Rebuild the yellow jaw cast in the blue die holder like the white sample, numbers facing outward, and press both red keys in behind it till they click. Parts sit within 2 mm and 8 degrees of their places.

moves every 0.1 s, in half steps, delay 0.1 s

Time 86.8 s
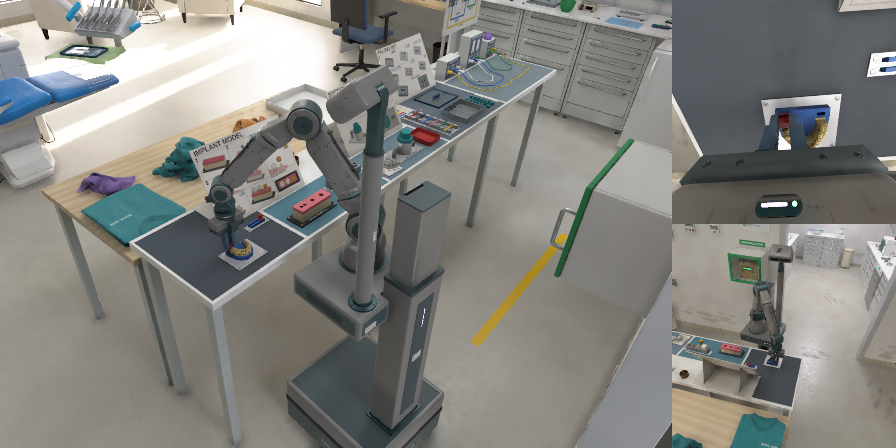C537 R414785596500600500564500577014e479666600

R501506502
R501506502
hold
hold
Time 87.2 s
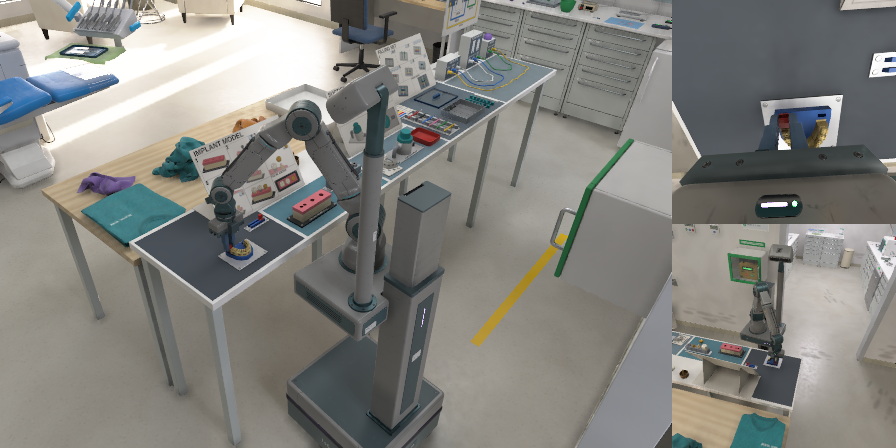C537 R414786596500600499564501577014e478667600

R500500500
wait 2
R500504500
R500508500
R500510500
R500514500
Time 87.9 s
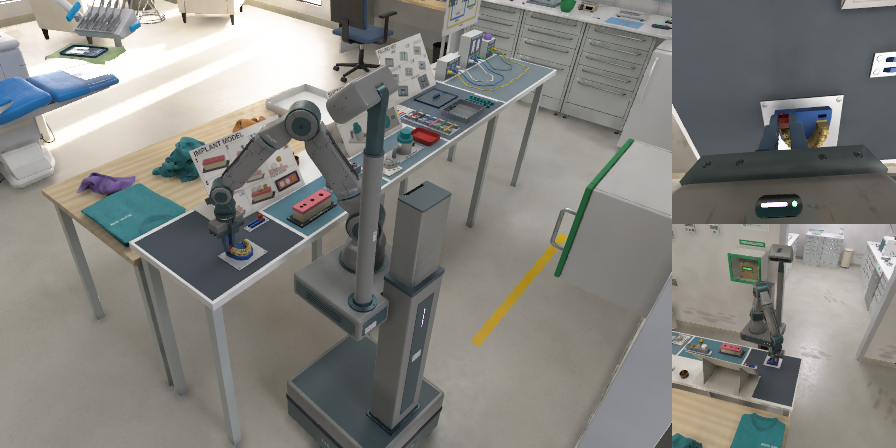C537 R414786596500600500564500577014e478667600

R500518500
R500520500
R500520500
R498500501
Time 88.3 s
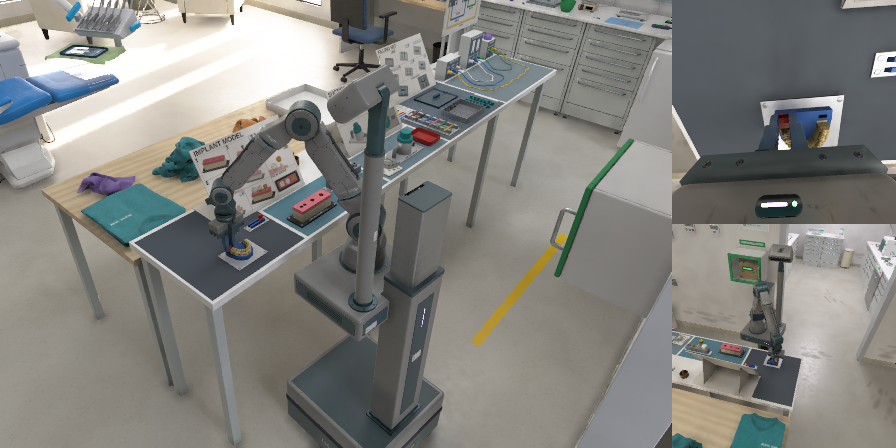C537 R414787596500600499564501577014e478667600

hold
hold
hold
hold
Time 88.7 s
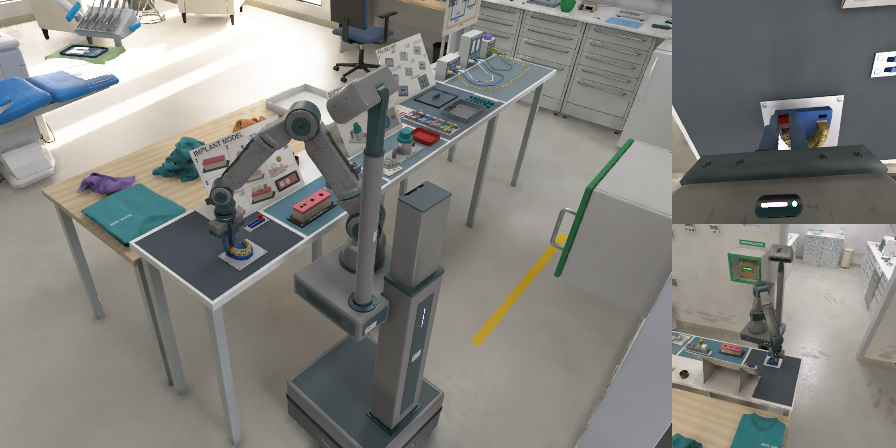C537 R414787596500600499564500577014e478667600

hold
R500498500
hold
R500496500
hold
hold
R500500500
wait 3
R500500500500500500514
hold
hold
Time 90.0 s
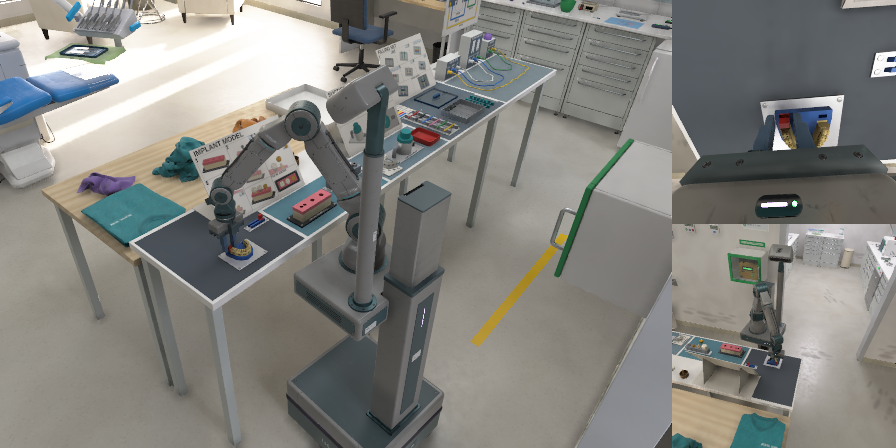C537 R414787596500600499564500577028e478667600

hold
R501492502
R501470502
R503448508
R512436524
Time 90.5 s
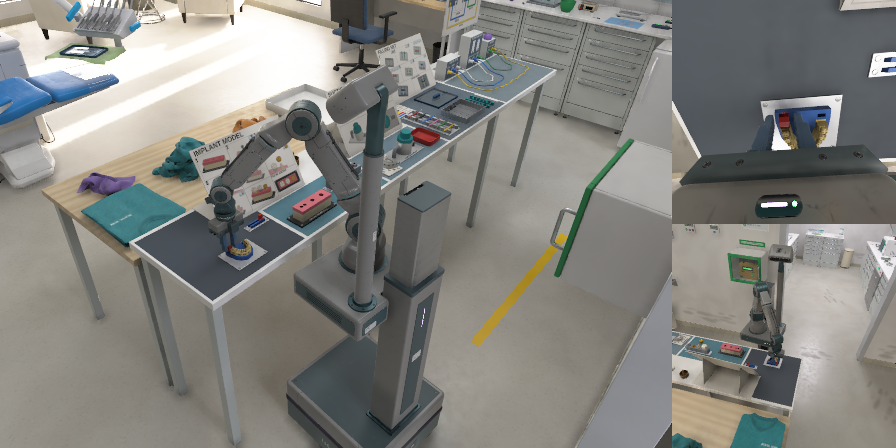C537 R414784597500600499564500577028e479666600

R522440553
R536458590
R548478618
R554494630
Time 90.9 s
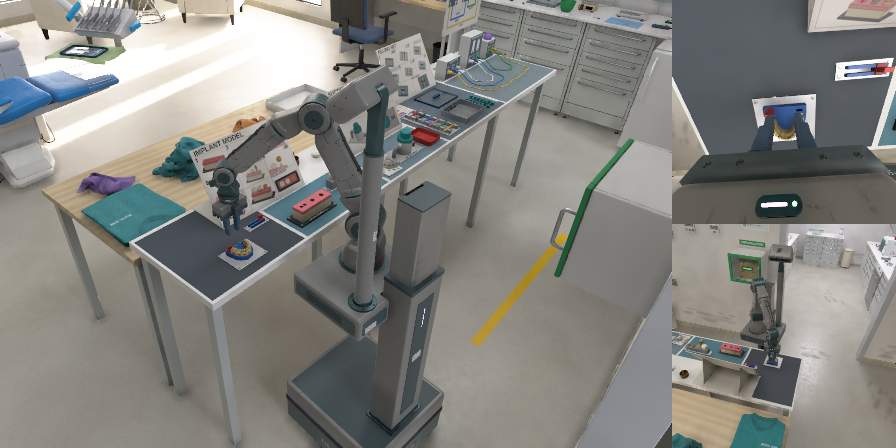C537 R418773606500600500564500577028e489661601

R554500630
R553508629
R547518613
R536536582
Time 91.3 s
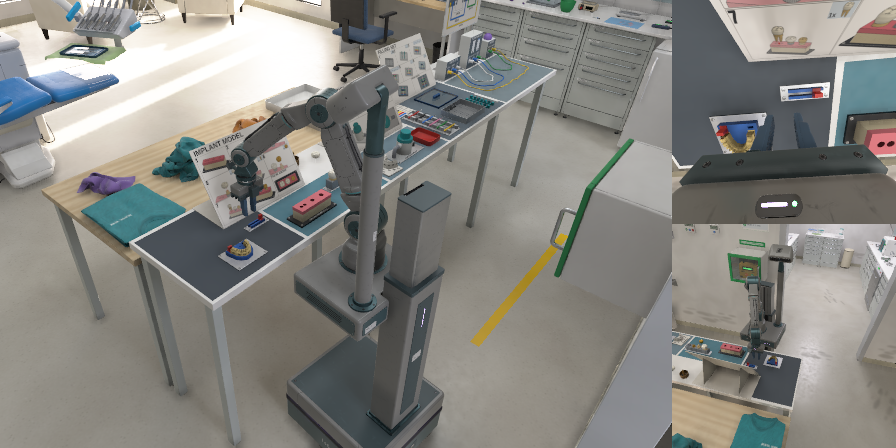C537 R428773633500600499564501577028e494660609

R522544548
R509540520
R502528506
hold
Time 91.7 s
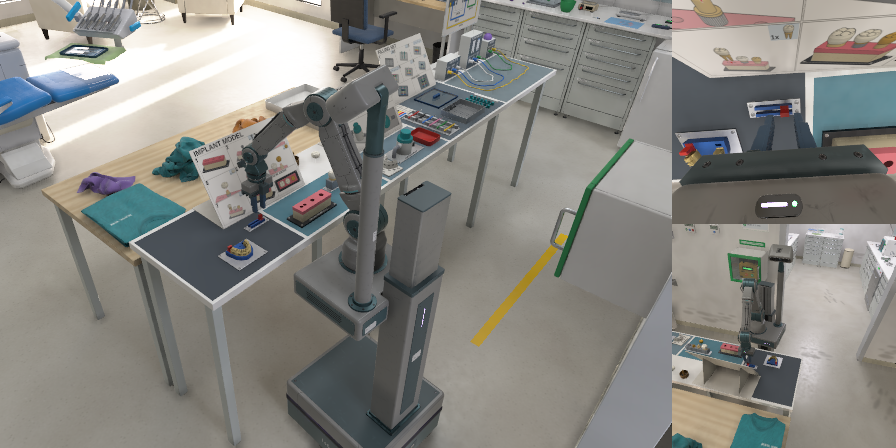C537 R433780645500600499564501577028e492663615

hold
hold
hold
R500516500
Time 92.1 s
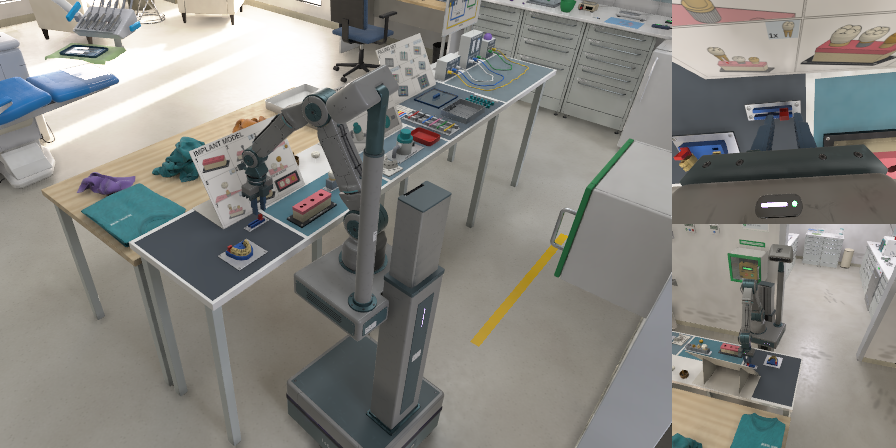C537 R433782645500600499564500577028e491663616

R500530500500498500500
R500532500
R500522500
R502512499
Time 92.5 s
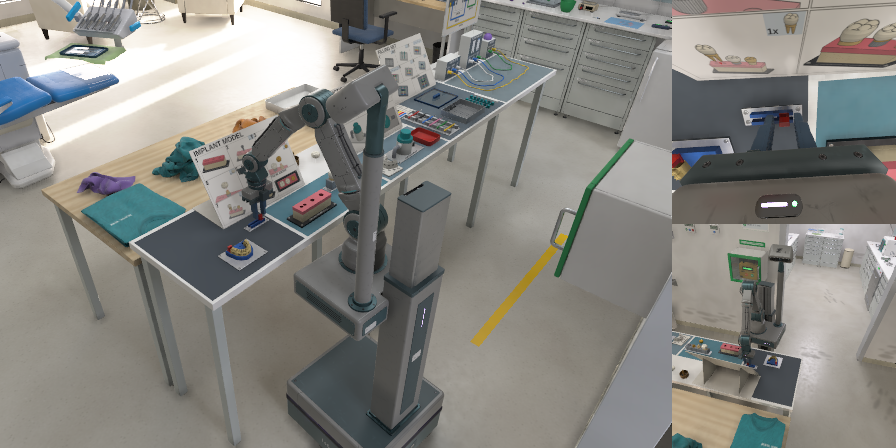C537 R433787645500600499563500578028e489665617

hold
hold
hold
R500500500500500500472
hold
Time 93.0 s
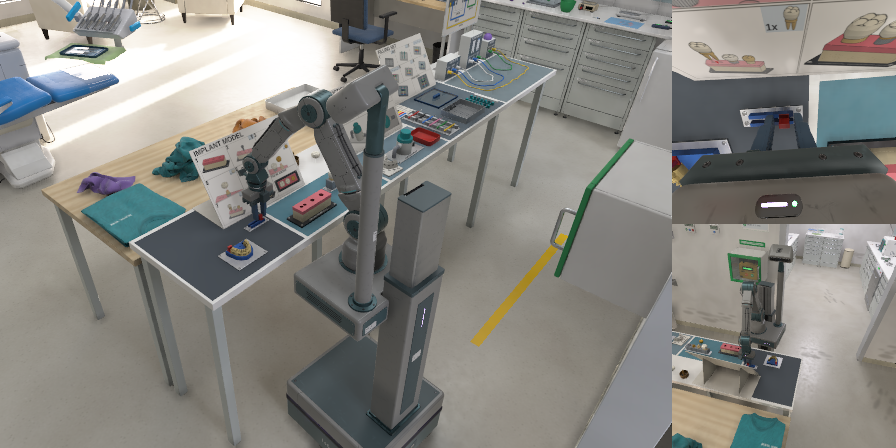C537 R433788645500600499563500578028e488666618

hold
hold
R500486500
R500464500
R497438492
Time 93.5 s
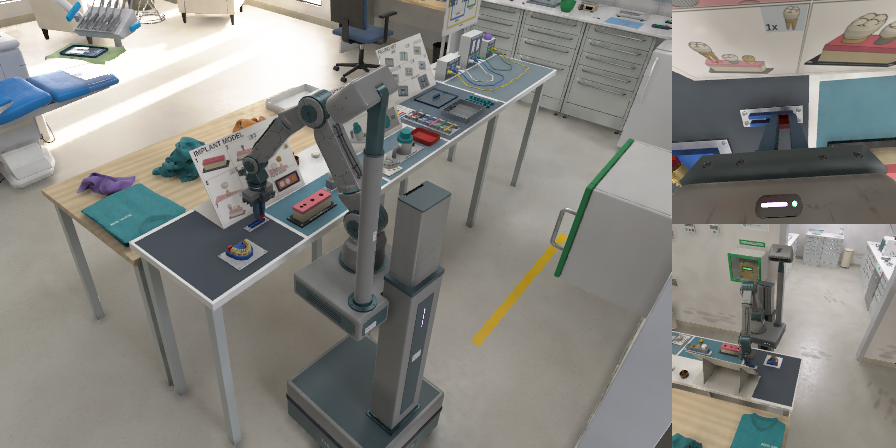C537 R433787645500600499563500578014e488665617

R493418476
R480418443
R466438402
R457472372
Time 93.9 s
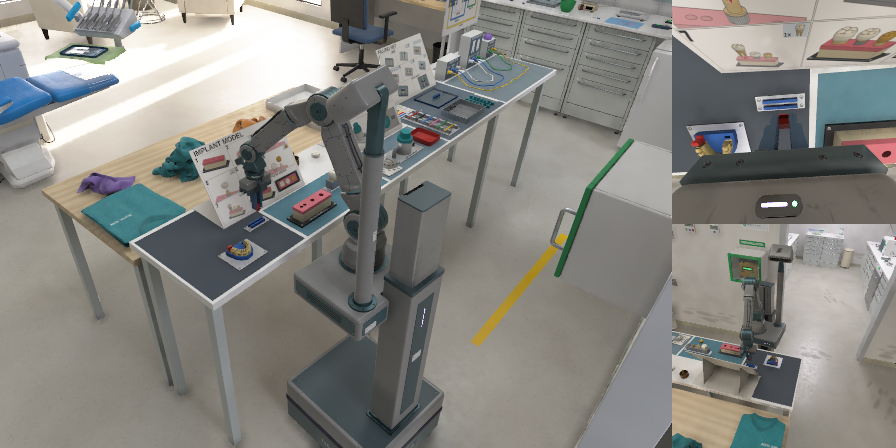C537 R431773640500600500563500578014e495660611

R454504361
R462534383
R474560421
R486566459
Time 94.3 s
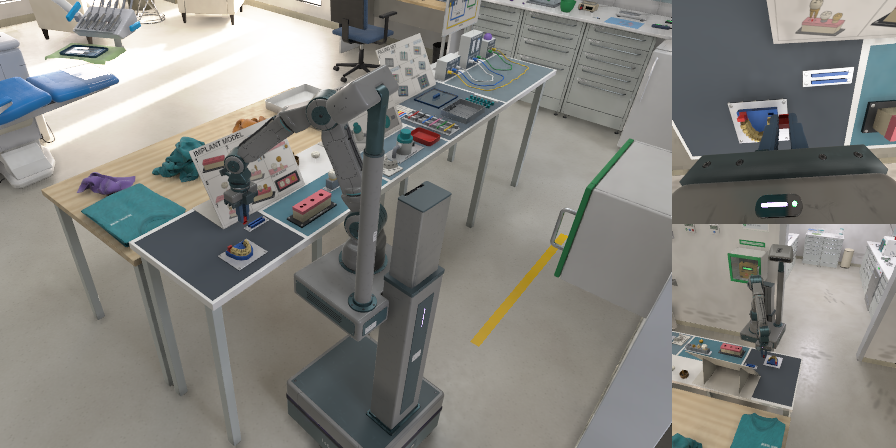C537 R423772614501600500563500578014e493660603

R494552485500502500500
R500528497
R501512502
hold
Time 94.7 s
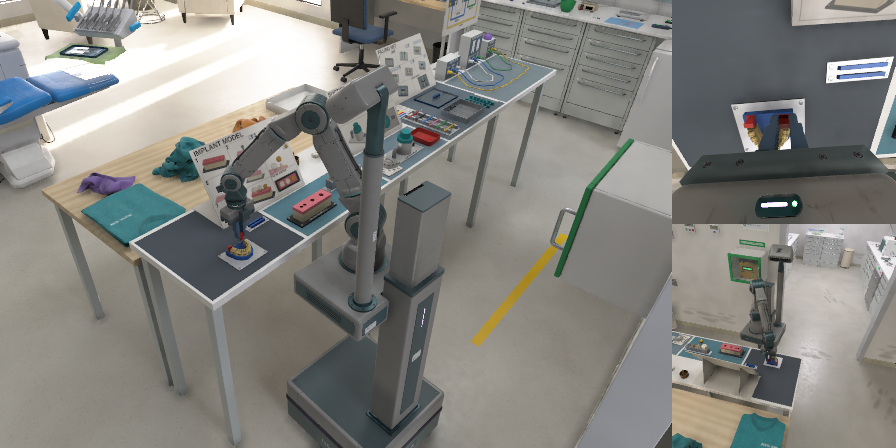C537 R421782608501600500564500577014e486663603

hold
hold
R502500499
R505502497
R508504494
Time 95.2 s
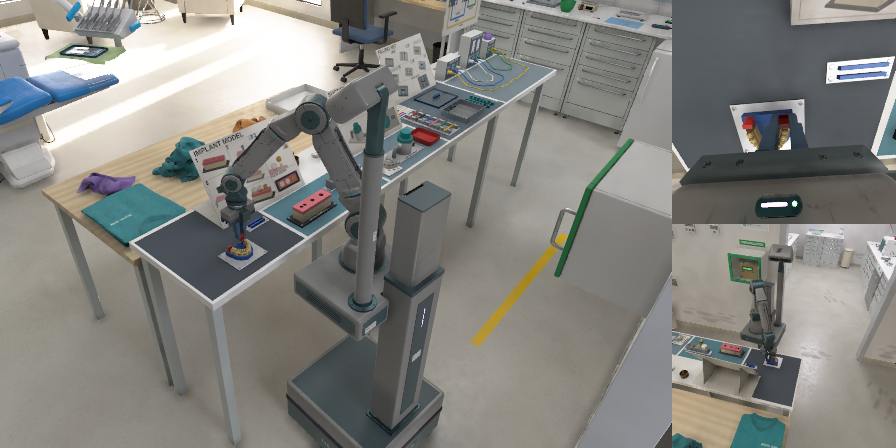C537 R422783609501600500564500577014e485663603

R507506495
R503506498
R502508499
R500508500
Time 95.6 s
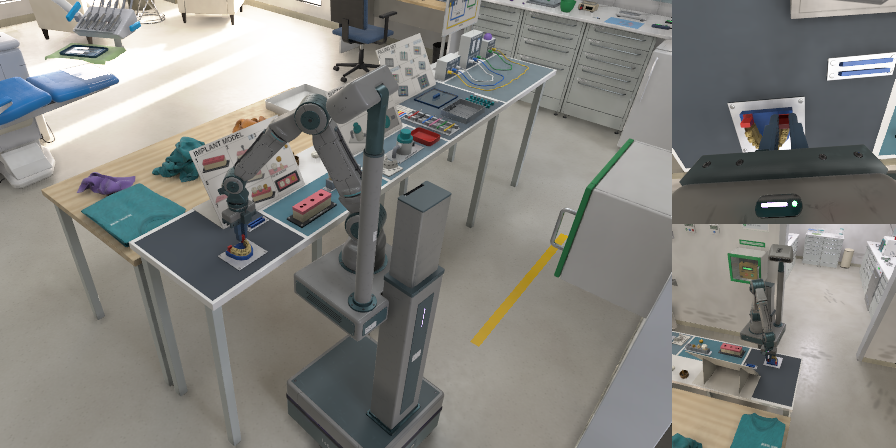C537 R423784608501600500564500577014e485663603

R500508500
R500506500
R500508500
R500508500
